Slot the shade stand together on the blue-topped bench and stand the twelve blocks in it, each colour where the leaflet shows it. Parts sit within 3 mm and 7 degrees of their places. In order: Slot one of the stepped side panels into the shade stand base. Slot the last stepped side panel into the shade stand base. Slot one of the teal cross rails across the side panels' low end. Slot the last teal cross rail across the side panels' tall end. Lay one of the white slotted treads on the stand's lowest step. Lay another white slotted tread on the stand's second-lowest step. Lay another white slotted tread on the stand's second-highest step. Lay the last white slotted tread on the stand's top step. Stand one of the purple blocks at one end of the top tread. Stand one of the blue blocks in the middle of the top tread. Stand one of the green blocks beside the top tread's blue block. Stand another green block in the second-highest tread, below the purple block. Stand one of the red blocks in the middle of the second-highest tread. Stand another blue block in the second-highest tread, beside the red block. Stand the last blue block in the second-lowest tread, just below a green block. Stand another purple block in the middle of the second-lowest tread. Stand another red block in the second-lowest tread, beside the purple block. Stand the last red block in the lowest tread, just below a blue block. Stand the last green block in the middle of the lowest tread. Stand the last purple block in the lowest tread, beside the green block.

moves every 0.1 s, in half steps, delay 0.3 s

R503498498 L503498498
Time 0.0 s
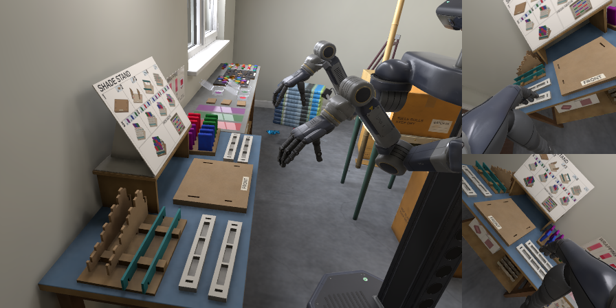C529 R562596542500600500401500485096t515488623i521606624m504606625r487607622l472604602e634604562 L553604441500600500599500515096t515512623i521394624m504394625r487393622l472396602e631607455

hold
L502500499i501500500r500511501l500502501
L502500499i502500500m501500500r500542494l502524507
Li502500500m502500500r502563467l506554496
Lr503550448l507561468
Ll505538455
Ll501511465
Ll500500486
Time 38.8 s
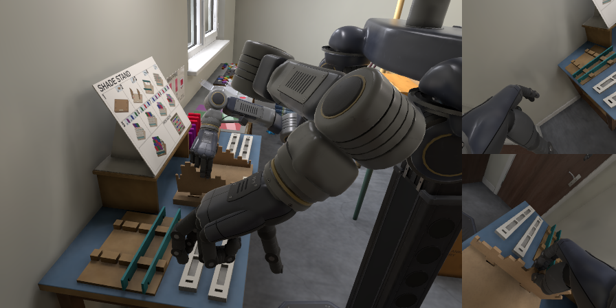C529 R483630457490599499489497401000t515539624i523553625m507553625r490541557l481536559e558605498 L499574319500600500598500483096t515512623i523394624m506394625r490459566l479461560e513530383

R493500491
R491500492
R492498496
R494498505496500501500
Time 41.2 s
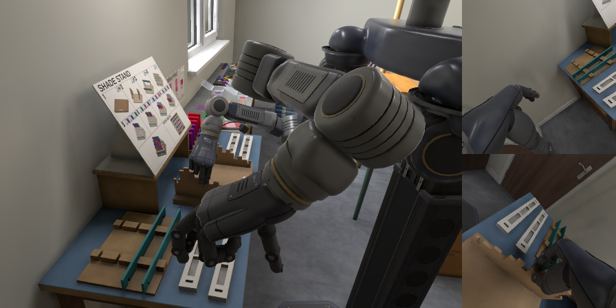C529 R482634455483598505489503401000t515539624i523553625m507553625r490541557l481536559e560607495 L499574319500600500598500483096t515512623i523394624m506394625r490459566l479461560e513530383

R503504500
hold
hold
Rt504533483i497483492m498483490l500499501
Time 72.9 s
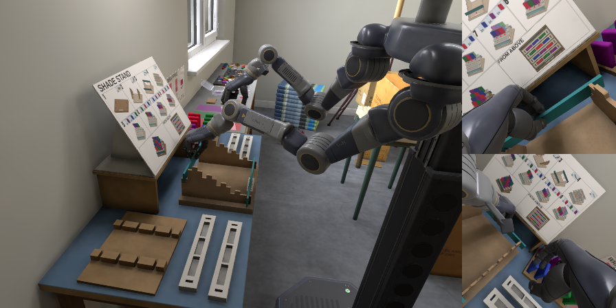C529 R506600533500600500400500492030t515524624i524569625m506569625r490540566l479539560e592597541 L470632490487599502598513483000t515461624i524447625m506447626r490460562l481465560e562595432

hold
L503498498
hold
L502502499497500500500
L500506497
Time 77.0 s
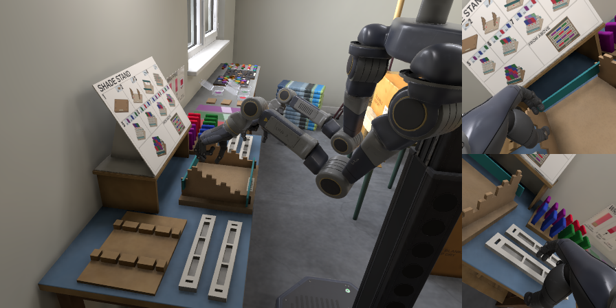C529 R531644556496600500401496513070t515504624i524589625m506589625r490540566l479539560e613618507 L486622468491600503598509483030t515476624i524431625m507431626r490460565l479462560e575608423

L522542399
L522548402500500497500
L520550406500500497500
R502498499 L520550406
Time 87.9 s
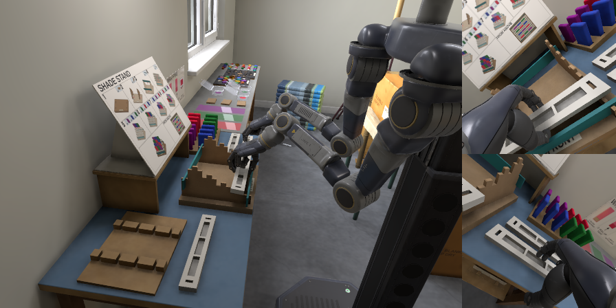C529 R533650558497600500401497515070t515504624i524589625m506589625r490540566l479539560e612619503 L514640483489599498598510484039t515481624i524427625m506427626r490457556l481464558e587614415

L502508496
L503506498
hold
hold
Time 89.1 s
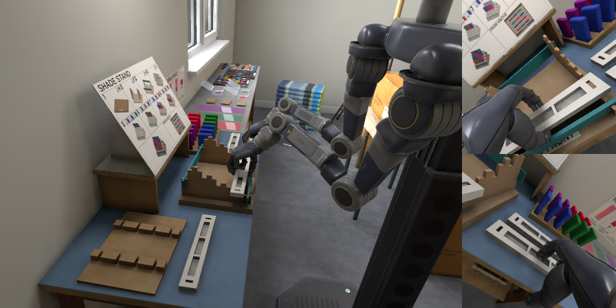C529 R533654558496600501401496516070t515504624i524589625m506589625r490540566l479539560e612619501 L514642482497600500599503484041t515481624i524425625m506425626r490457556l481464559e586613416

R516496495 L492462451t500511500i500490500m500490499r500501504l499498501
R508486497 L487468424t500506500r500503504
R496478498e495498509 L485472405500498500500m500499500r500503504
R476476501 L484476398r500502504l500499500
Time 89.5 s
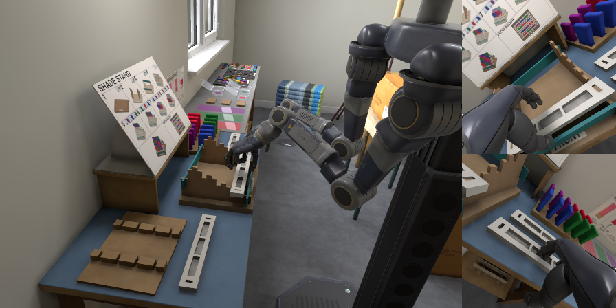C529 R536656557496600501401496516071t515504624i524589625m506590625r490540566l479539560e612620498 L513635479497600500599503484064t515493624i524414625m506413625r490457559l480463559e585613416

R457480506 L482480400r500500502
R452486507 L476494402r500500502l500499500
R461490505500500500500 L469510405
R478492502 L461526408
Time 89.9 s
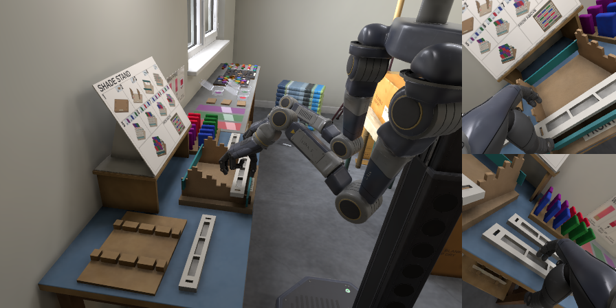C529 R532652558496600501401496516071t515504624i524589625m506590625r490540566l479539560e611619499 L509629459496600500599504485070t515496624i524411625m506411625r491461564l479462559e586616408

L459534412r499499501
L458538414501498502500
L456540415
L456540415
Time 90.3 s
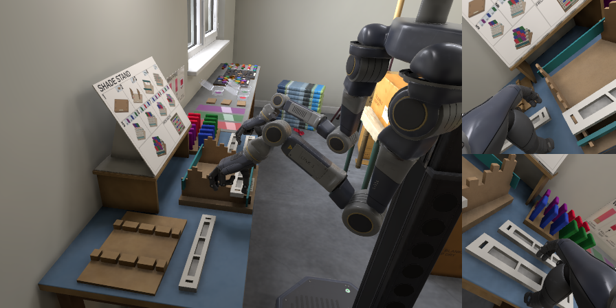C529 R525650559497600501401496516071t515504624i524589625m506590625r490540566l479539560e610618508 L502632441497600500599503485070t515496624i524411625m506411625r491461565l479461559e588619399

L456536415
L458534416
L460532420e483498514
L470532439
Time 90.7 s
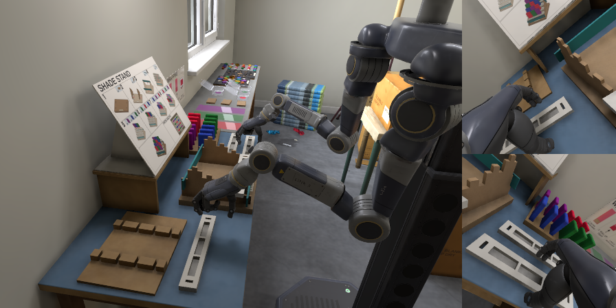C529 R525650559496600501401496516071t515504624i524589625m506590625r490540566l479539560e610618508 L491642420497600500599503485070t515496624i524411625m506411625r490460566l479461560e588619395

L484528464
L494516482
hold
L502498499
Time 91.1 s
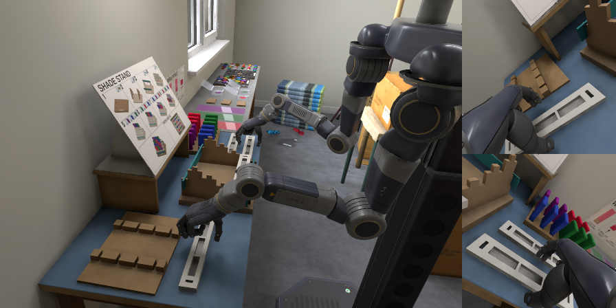C529 R525650559496600501401496516071t515504624i524589625m506590625r490540566l479539560e610618508 L483649406497600500599503485070t515496624i524411625m506411625r490460566l479461560e585619397

hold
R502502499t500506500i500495500m500496500
R502514499t500514500i500487500m500488500
R500524497500498500500i500487500m500488500
R500528497t500511500i500488500m500488500
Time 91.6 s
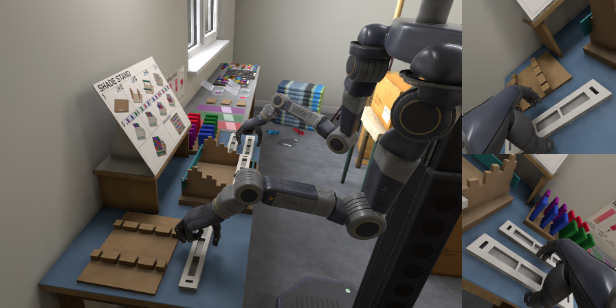C529 R525650559496600501401496516071t515504624i524589625m506590625r490540566l479539560e610618508 L482650404496600500599504486070t515496624i524411625m506411625r490460566l479461560e585619397

R502524499t501504500i500498500m500498500
R502514499t502517497i499493499m500493498r500500498l500501498
Rt503532490i498485496m499486495r500500497l501500497
Rt504541484i498479494m499481493r500500497l501500497
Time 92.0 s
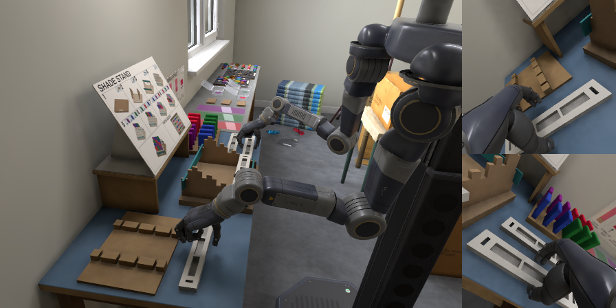C529 R525655559496600501401496515043t515518624i524575625m506577625r490540566l479539560e610618507 L482650404496600500599504486070t515496624i524411625m506411625r490460566l479461560e585619397

Rt504537486r500500497l501500497
Ri498478495m500480494r500500497
R502496499t503533489i499480496m500482495r500500497l500500498
R502484499t502528492i499484497m499486496r500500497l500500498
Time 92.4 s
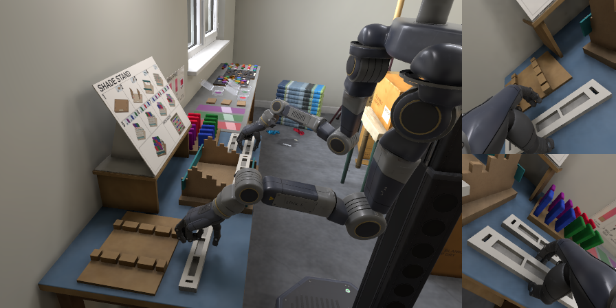C529 R525657559496600501401496515038t515522624i523575625m506575624r490540563l479539557e610618507 L482650404496600500599504486070t515496624i524411625m506411625r490460566l479461560e585619397

R500464497500500500500t501522494i499487497m499489497l500501498
R501436492t501516496i499491498m499492498r500501497l500501498
R502416483t501511498i499493499m500494499l500501498
R501410466t501509498i499495499m500495499
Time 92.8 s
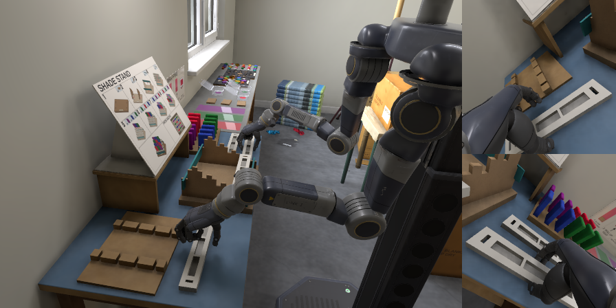C529 R525656559496600501401496515038t515521624i524574625m507575625r490540560l479539554e610618507 L482650404496600500599504486070t515496624i524411625m506411625r490460566l479461560e585619397

R497416447t501511498i499494499r499501499l500501499
R491434426t501516497i499492499m500493498e497500500
R484454411t502521495i499489498m500490497r499501499e499502488
R478474403t502523495i499488498m500489497r500502499e496504478
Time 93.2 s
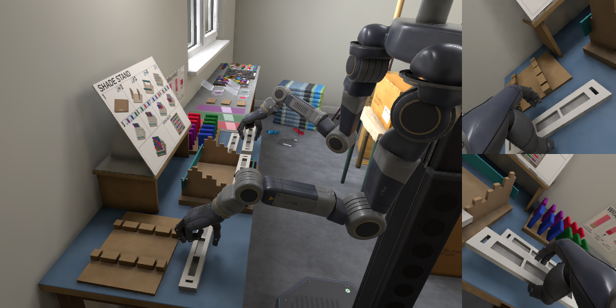C529 R525640555496600501401496515040t514520624i523574625m506575625r490541557l479540552e609618509 L482650404496600500599504486070t515496624i524411625m506411625r490460566l479461560e585619397

R474486398t502524494i499487497m499488497e494506477
R472490400t502523494m499489497l500501500
R471490401t502522495i499488498
R471492401t502521495i499489498m500490497
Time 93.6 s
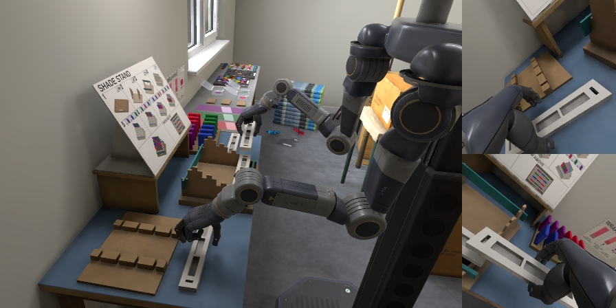C529 R522629540496600501401496515039t515520624i523574625m507574625r490542556l478541551e608618506 L482650404496600500599504486070t515496624i524411625m506411625r490460566l479461560e585619396

R471494401t502520496m500491498
R471496401t501519496i499490498
R471498401t501518496m500492498
R472498405t501517497e456488532
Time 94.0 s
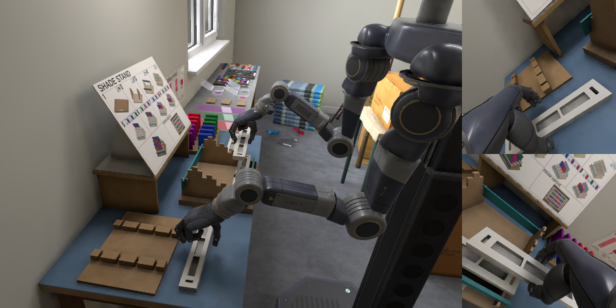C529 R514628515497600501401497515039t515520624i523574625m506574625r490543556l478542551e606619503 L482650404496600500599504486070t515496624i524411625m506411625r490460566l479461560e585619396

R477498412t501516497i500491498e449486529
R480504435498502501500m499493498
R484510460t502516497i499492499
R492506483
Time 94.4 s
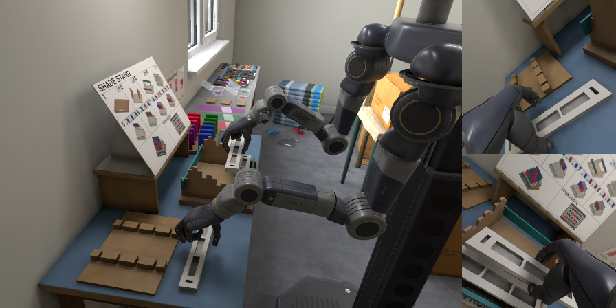C529 R507627494497600501401497515039t514520624i523574625m507574625r490543556l478542551e599617508 L482650404496600500599504486070t515496624i524411625m506411625r490460566l479461560e585619396

hold
hold
hold
Rt501515497
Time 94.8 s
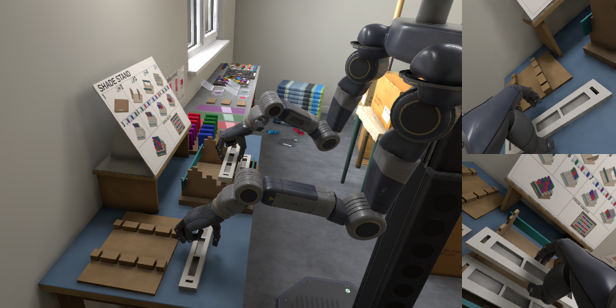C529 R503629484497600501401496516039t515520624i524574626m506574625r490543556l478542551e593616510 L482650404496600500599504486070t515496624i524411625m506411625r490460566l479461560e585619396

hold
Rm500494498
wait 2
Rl502498504
hold
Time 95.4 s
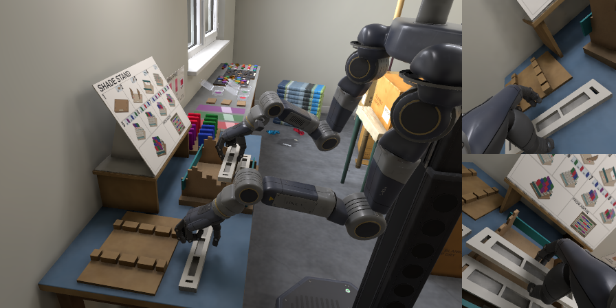C529 R503629484496600500401496516039t515520624i523574626m506574625r490543556l478542551e593616510 L482650404496600500599504486070t515496624i524411625m506411625r490460566l479461560e585619396

Rl502498504
Rl502497503
Rl502497503
Rl502497503
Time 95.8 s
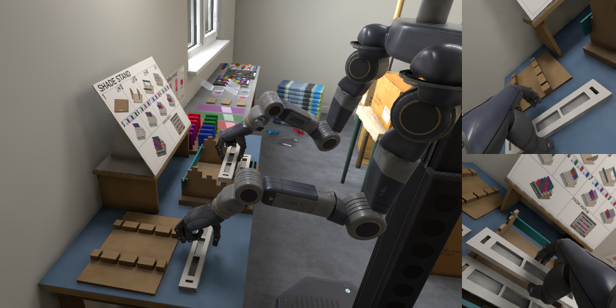C529 R503629484496600500401496516039t515520624i523574626m506574625r490544556l479541553e593616510 L482650404496600500599504486070t515496624i524411625m506411625r490460566l479461560e585619396

hold
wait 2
R502504503500500503500
R504508502499500508500
R506508501499500511500
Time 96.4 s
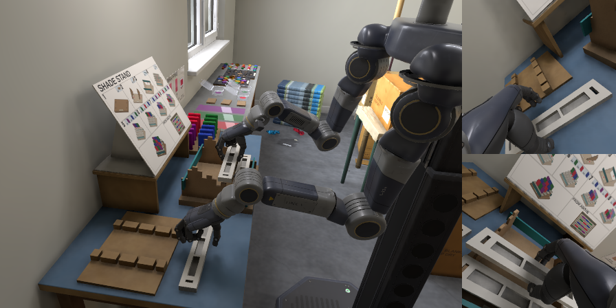C529 R503629484496600500401496516039t515520624i523574626m506574625r490544556l481536559e593616510 L482650404496600500599504486070t515496624i524411625m506411625r490460566l479461560e585619396

R504508502499500511500
R504510502499502511500
R503508500499502511500
R503506500
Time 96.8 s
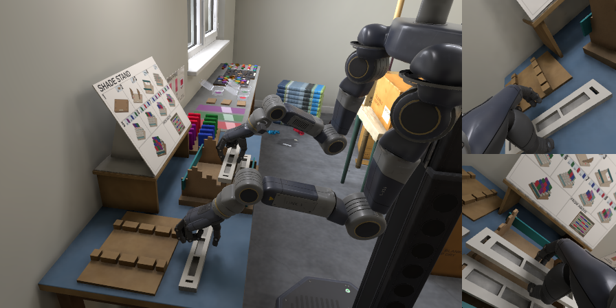C529 R503630484490600500402490516039t515520624i523574626m506574625r490544556l481536559e598618506 L482650404496600500599504486070t515496624i524411625m506411625r490460566l479461560e585619396

R503504500
R502502496
R501500494
R501498492
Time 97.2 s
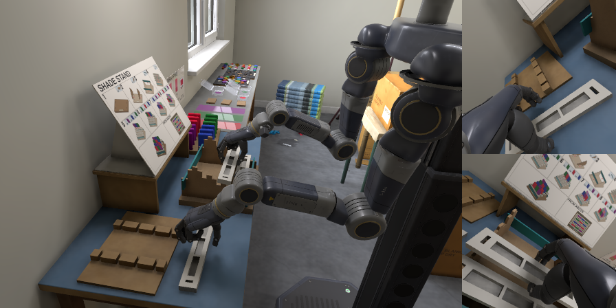C529 R503632485484599499403485517039t515520624i523574626m506574625r490544556l481536559e605620499 L482650404496600500599504486070t515496624i524411625m506411625r490460566l479461560e585619396

R501498492
R499500493
R499500498
R495498504
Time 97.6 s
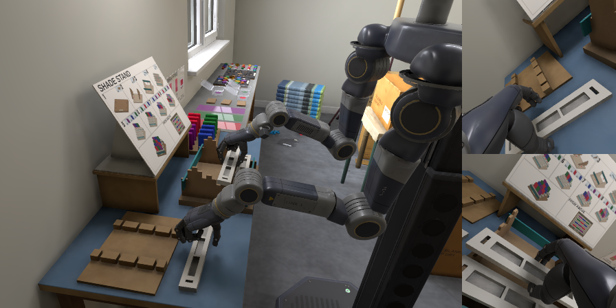C529 R503633483485599499403485517039t515520624i523574626m506574625r490544556l481536559e605620499 L482650404496600500599504486070t515496624i524411625m506411625r490460566l479461560e585619397

R493498508500500497500
R497500505499500496500
R502504503499500496500
R506504501
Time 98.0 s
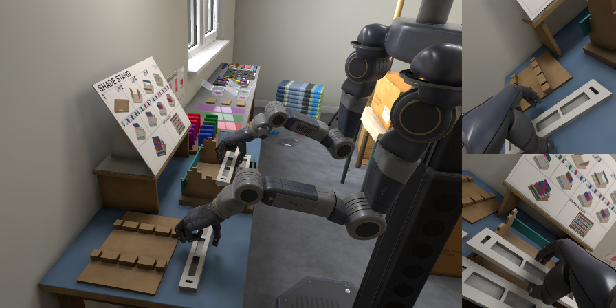C529 R502633483485599499403485517039t515520624i523574626m506574625r490544556l481536559e604619501 L482650404496600500599504486070t515496624i524411625m506411625r490460566l479461560e585619396

R506504498
R506502498
R506502501
R505500503
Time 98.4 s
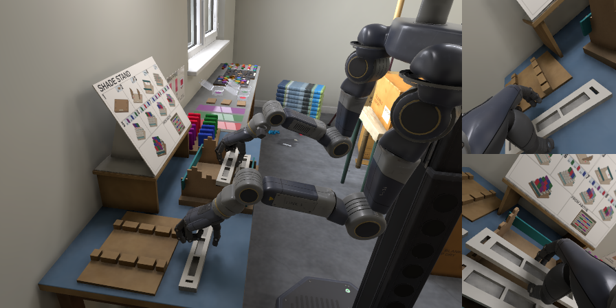C529 R502634484488599499402488517039t514519624i523573626m506574625r490544556l481536559e602619503 L482650404496600500599504486070t515496624i524411625m506411625r490460566l479461560e585619397

R503500508
R501500504
R498498501
R496498498499500496500
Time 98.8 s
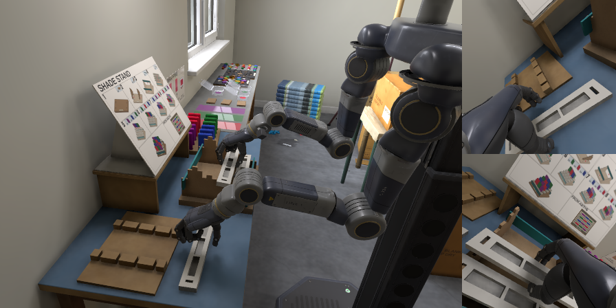C529 R503634484488599499402488517039t514520624i523574626m506574625r490544556l481536559e603619501 L482650404496600500599504486070t515496624i524411625m506411625r490460566l479461560e585619396

R495500497499500493500
R498500497501500489500
R500502497503500488500e465488533
R502506499
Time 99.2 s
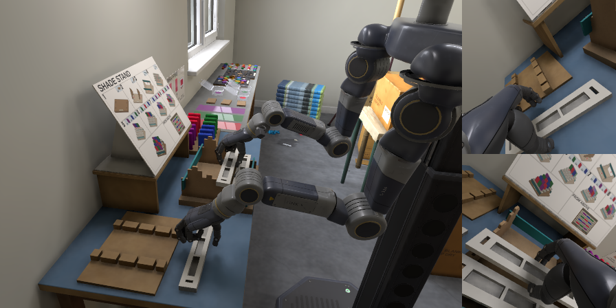C529 R502635485489599498402490517039t514519624i523573626m506574625r490544556l481536559e602619503 L482650404496600500599504486070t515496624i524411625m506411625r490460566l479461560e585619396

R504508499
R504506499
hold
hold
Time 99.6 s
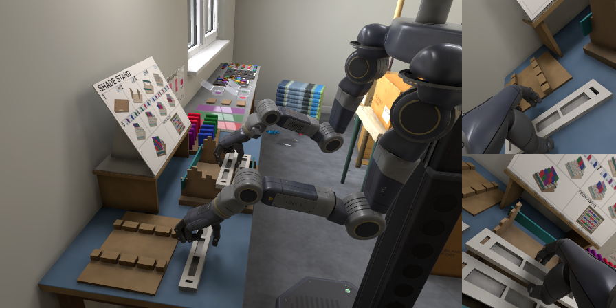C529 R502636484497600500401497517039t514519624i523573626m506574625r490544556l481536559e596617508 L482650404496600500599504486070t515496624i524411625m506411625r490460566l479461560e585619397

hold
Rt501508499i500496499m500497499l500499501 L503514500502498499500t500491500i500509500m500508500
Rt500501500i500501500m500500501l500501500 L503528500t500487500i500513500m500512500
R502500499t500498500i500502500m500501500l500501500 L502530499t500488500i500512500m500512500
R502496499t500497500i500503500m500503500 L502524499t500489500i500505500m500510500
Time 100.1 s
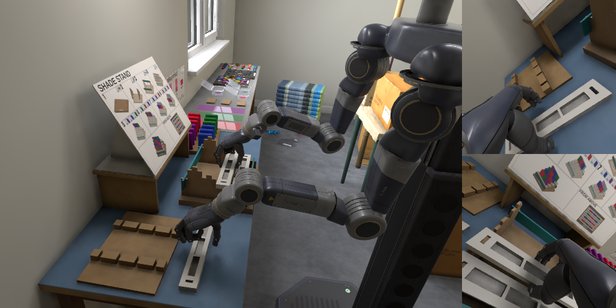C529 R502636484496600500401496517039t514520624i523573626m506574625r490544556l481536559e597617508 L482650404496600500599504486070t515496624i524411625m506411625r490460566l479461560e585619396

R503480500t500496500i500503500m500504499l501500500 L502514499t500497500i500505500m500505500
R502464503t500493500i500508500m500508500r500499502l500501500 L503504500t500498500i500504500m500501500
R504460522t500488500i500513500m500512500r500499504 Lt501487498i499507499m500507498r500500499l500500499
R506462546t501490500r500498506l499501500 Lt503470492i498514497m499515495r500500497l500500497
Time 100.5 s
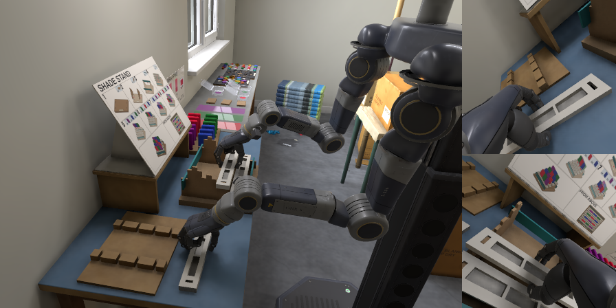C529 R502636484496600500401497517044t514517624i523576626m506576625r490544556l480537559e596617508 L482656404497600501599503486043t515482624i524424625m506424625r490460566l479461560e586619395

R508468572i500505500r500496505l499501500e506494523 Lt504461486i498519495m499519493l501500497
R512472590502498499500r500498504 Lt503466488i498517496m499517494r500500497
R514474599r500499503l500501501 Lt503468490r500500497l501499498
R512476600 L500494500t502473493i499515497m500515496l501500498
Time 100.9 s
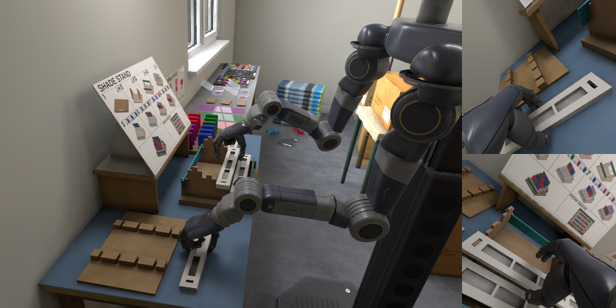C529 R503628489496600500402496517067t514507624i524588626m506588625r490542560l479537559e594616511 L483657404497600501599503486039t515480624i524426625m506426625r490460564l479461558e586619395

R511492598r500500502 L500480500t502478495i499513498m500513497r500500497l500500498
R510514597r500500502 L501458502t501482496i499510498m500510498l500500498
R505532595501498502500e521498511 L503432510t501487497i499507499m500508498r500499497l500500498
R505542590e521496511 L506410521t501490498i500505499m500506498l500499498
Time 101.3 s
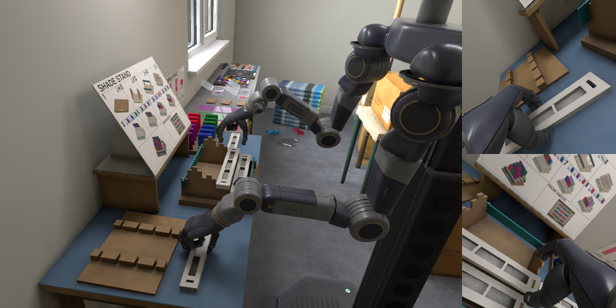C529 R505623510497600500401497516070t515504624i524589626m506589625r490540564l478538559e597615516 L483657404497600501599503486038t515480624i523426625m506427625r490460561l479460555e586619395

R505548588 L507400535t501492499i500504500m500505499r500499498l500499498
R503550589 L509400547t501490498i500504499r500499499
R502550587 L510410561t501485497i499506499m499507498r500499499l500499499
R502548587 L511424575r500499499
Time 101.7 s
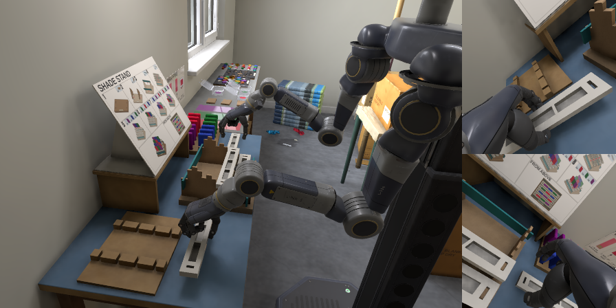C529 R506629531496600500401496515070t515504624i524589626m506589625r490540566l479539560e602614518 L483643407497600501599504487039t515481624i524427625m507427625r490459558l479460553e583619398

R504546586 L513448591500502500500t501483497i499508499m500508498r500499499e481482548
R503546582503500500500 L514470603t501482496m500509497r499499499
R503540559 L517484609
R503530533 L517492606t501483497
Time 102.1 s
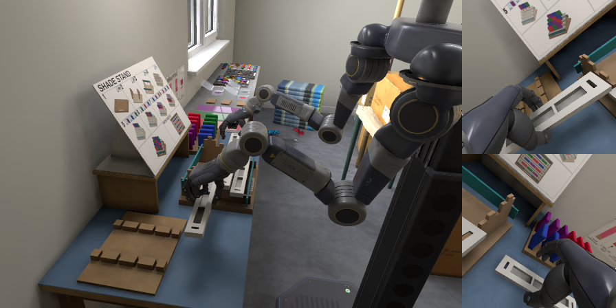C529 R507640551497600500401497515070t515504624i524589626m506589625r490540566l479539560e603613521 L485624420497600501599503487039t515481624i524427626m506427625r490458556l478459551e576615406

R503516513 L516496605
L513498607
L511500608500502500500t500484497m500508498r500499500
L511504608
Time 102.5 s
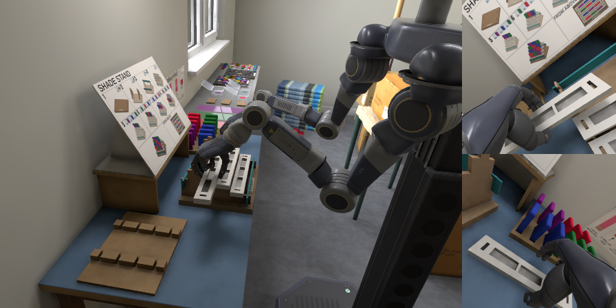C529 R507650565497600501401497515070t515504624i524589626m506589625r490540566l479539560e602611526 L488619444497600500599503486039t515481624i524427626m506427625r489458556l478458551e576612415

L510502607t500486497i500507498m500507498
L509500599t501486498i500506499e494464548
L504506573t501487498
L500512546t501485497i499506499
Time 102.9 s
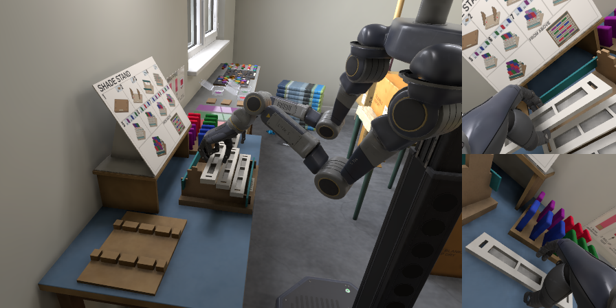C529 R507650565497600501401496515070t515504624i524589626m506589625r490540566l479539560e602611526 L490620465497600500599503485039t515481624i524427626m506427625r490457556l478458551e574607424

L498508520
hold
hold
hold
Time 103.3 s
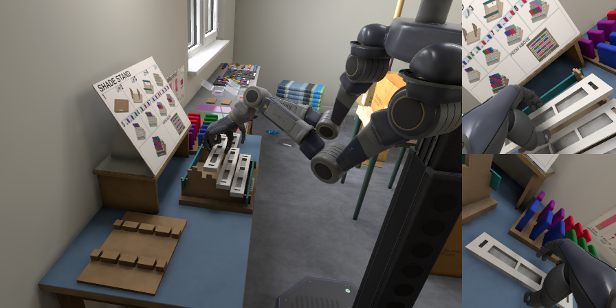C529 R507650565496600501401496515070t515504624i524589626m506589625r490540566l479539560e602611525 L492622485497600500599503485039t515481624i524427626m507427625r490457556l478458551e573601431

hold
hold
R500498497
R500496497
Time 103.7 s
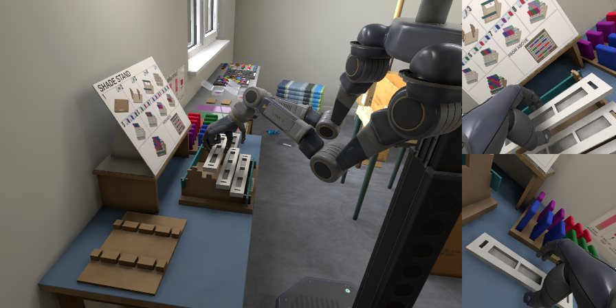C529 R507650565497600501401496515070t515504624i524589626m506589625r490540566l479539560e602611525 L491622486497600500599503485039t515481624i524427626m507427625r490457556l478458551e573601431

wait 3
Ll502502504
hold
Ll502502504
Ll502502503
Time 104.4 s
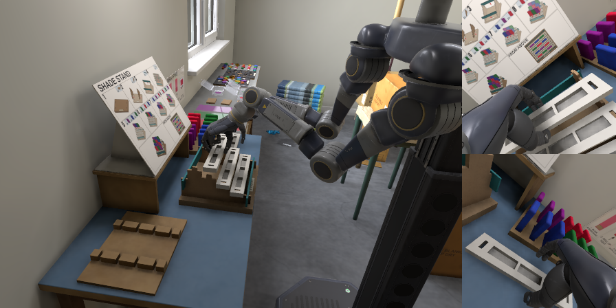C529 R507650565497600501401496515070t515504624i524589626m506589625r490540566l479539560e602611526 L491622486497600500599503485039t515481624i524427626m507427625r490457556l478459551e573601431

Ll502503503
Ll502503503
hold
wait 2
L503502498501500504500
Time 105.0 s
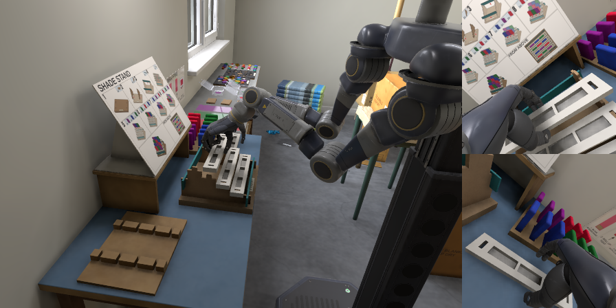C529 R507650565497600501401496515070t515504624i524589626m506589625r490540566l479539560e602611526 L491622486497600500599503485039t515481624i524427626m507427625r490457556l481464558e573601431

L503506498502500509500
L504510499501500512500
L503510500500500513500
L503510500500500513500
L503508500501500512500
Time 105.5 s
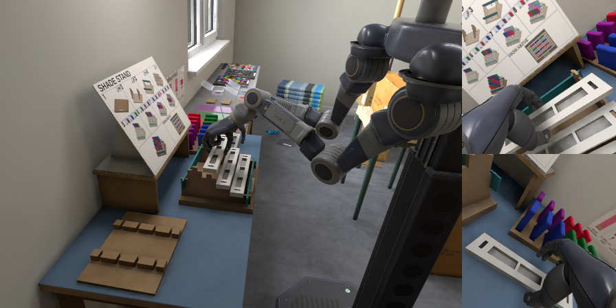C529 R507650565497600501401496515070t515504624i524589626m506589625r490540566l479539560e602611526 L491623486495600501599505485039t515481624i524427626m507427625r490457556l481464558e574602430

L503506498501500507500
L502504496
L501502494
L501500492
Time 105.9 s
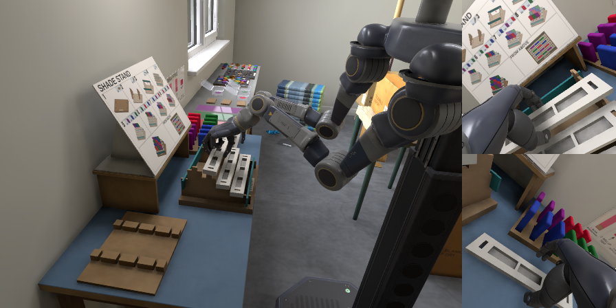C529 R507650565497600501401496515070t515504624i524589626m506589625r490540566l479539560e602611526 L491625486485599501598515485039t515481624i524427626m507427625r490457556l481464558e576605427

L500498487
L499498486
hold
L498498497
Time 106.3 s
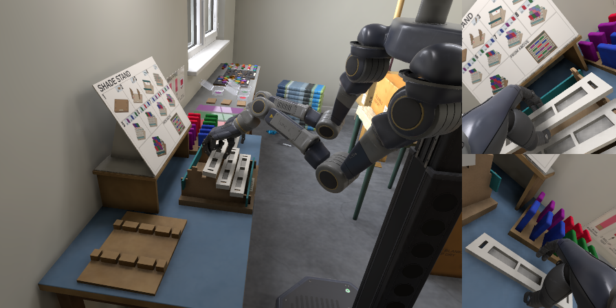C529 R507650565497600501401496515070t515504624i524589626m506589625r490540566l479539560e602611526 L491627486483599501597517485039t515481624i524427626m507427625r490457556l481464558e576606426

L495498504500500497500
L495498507499500496500
L498500504499500496500
L501504502
